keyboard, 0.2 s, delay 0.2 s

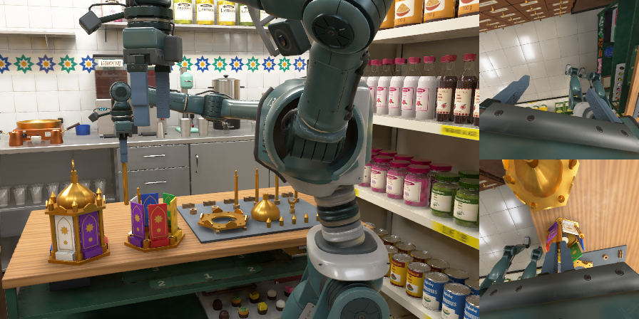R -366 250 1334, 0 100 -1, -34 1 94, 7. L -131 54 655, 0 100 0, 7 0 100, 110. Base. Camera 538, 0 19 98, 100 1 0

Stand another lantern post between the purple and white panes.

R> f33 x7
